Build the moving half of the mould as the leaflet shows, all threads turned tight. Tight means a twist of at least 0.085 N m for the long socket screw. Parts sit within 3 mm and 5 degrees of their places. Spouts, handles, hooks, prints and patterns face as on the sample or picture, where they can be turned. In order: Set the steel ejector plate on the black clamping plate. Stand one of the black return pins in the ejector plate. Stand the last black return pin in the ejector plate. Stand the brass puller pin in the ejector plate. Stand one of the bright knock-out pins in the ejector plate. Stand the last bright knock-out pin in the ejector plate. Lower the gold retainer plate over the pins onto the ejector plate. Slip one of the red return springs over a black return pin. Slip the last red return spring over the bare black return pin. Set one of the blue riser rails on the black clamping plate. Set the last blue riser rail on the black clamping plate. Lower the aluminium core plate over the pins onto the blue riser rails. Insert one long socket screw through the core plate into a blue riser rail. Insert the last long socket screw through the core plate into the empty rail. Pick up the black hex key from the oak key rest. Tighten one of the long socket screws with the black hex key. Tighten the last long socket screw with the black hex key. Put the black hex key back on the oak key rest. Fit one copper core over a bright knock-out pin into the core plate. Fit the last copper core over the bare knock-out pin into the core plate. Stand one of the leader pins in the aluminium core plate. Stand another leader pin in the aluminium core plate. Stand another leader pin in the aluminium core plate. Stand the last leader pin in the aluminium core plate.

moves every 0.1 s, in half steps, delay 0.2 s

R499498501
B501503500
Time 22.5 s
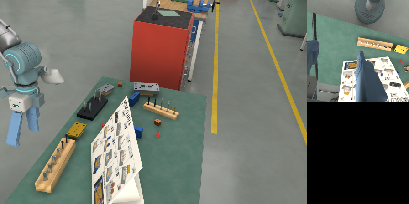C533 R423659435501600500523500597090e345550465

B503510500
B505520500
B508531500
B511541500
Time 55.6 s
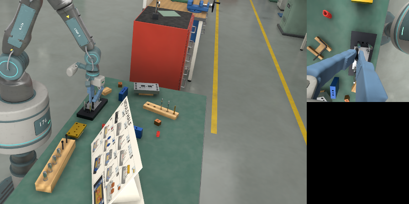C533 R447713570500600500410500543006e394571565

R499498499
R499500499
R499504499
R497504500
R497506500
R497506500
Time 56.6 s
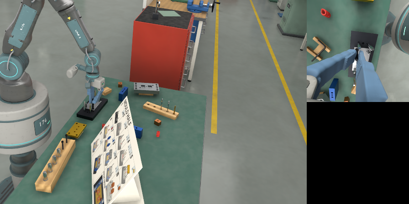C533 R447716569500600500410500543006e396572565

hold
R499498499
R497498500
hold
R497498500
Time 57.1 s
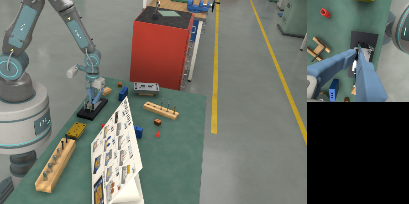C533 R447716569500600500410500543006e396572565

hold
hold
R497498500500500500510
R497498500499500499508
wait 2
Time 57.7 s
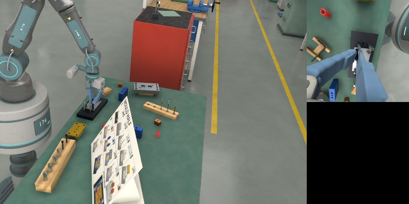C533 R447716570500600500410500543009e396572565

hold
hold
R499482499
R497464500
R500432500
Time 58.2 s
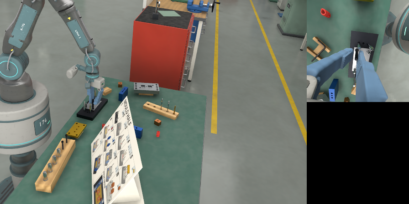C533 R447716570500600500410500543014e395572565

R510414501501502501503
R542422502503508500500
R578452506506516497500
R616484510507522496500
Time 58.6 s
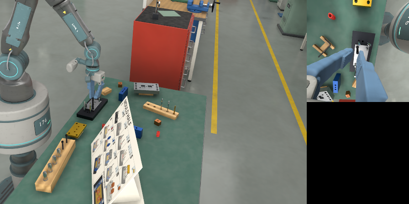C533 R448702570500600500410500544014e385568564

R636502513508526494500
R644510513508528494500
R644510513508528491500
R644510513507528490500
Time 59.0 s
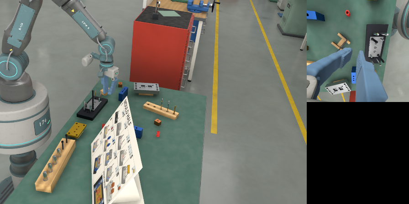C533 R472699572503600505418500557017e401575564

R644510513507528490500
R646510514507528490500
R647510512507528490500
R647510512507528487500
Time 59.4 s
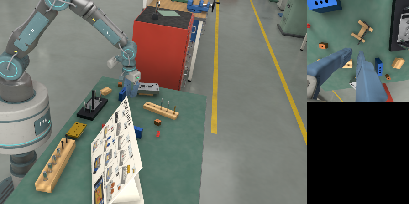C533 R502702575508599509431500572017e420587565

R647508512507528487500
R644508513506528489500
R642508513506528489500
R622510510504524487500
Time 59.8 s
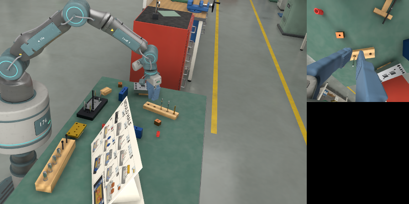C533 R531704577516598511446500584017e436605566

R598510506503518489500
R561514504501512493500
R533518501501506496500
R510514501501502496500
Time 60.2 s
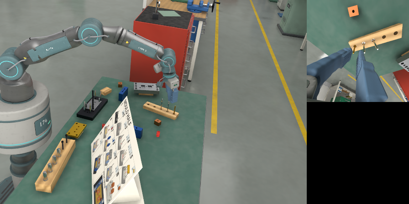C533 R555706579523597510459500591017e448625567

hold
hold
R497496497
R497498497
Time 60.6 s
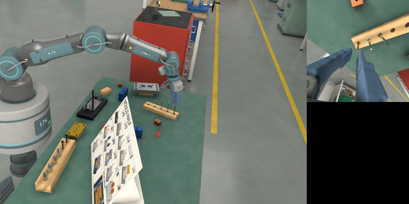C533 R557709580524596510461500592017e449627567

hold
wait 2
R494496497
hold
R497496497
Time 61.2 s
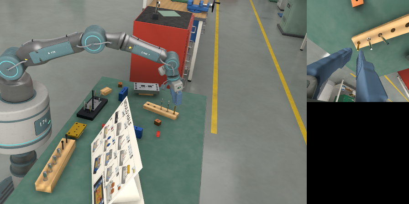C533 R557709580524596510461500592017e448626567

hold
hold
R497512500
R499528501
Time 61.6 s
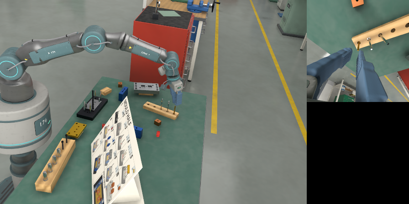C533 R557709579524596510461500592017e449626567

R497548503
R497550500
R496540499
R497520497
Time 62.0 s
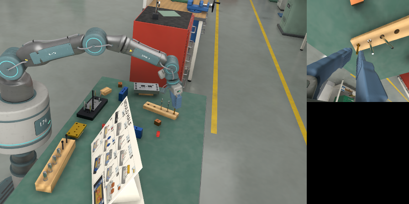C533 R558717580524597510461500592017e450630568

R497504497
hold
hold
R496498499500500500483
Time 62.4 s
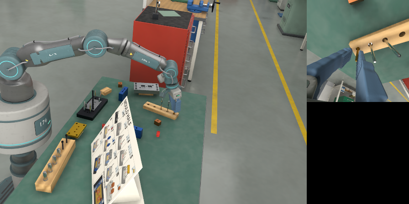C533 R558720580524596510461500592017e450631567

hold
hold
hold
hold
hold
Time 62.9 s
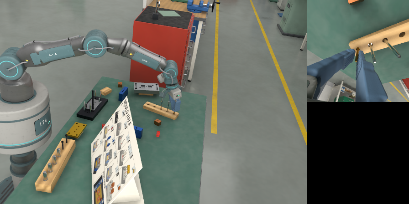C533 R558720580524596510461500592005e450632567

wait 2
R497482500
R496464499
R489430497
R473408493500496500500
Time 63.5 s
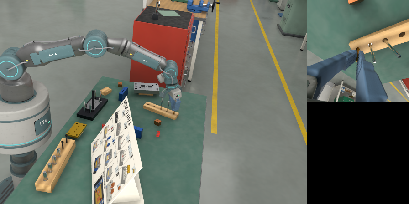C533 R558719580524596510461500592004e450630567

R443400486500488500500
R409416478500478500500
R381446473501472501500
R365474472500470503500
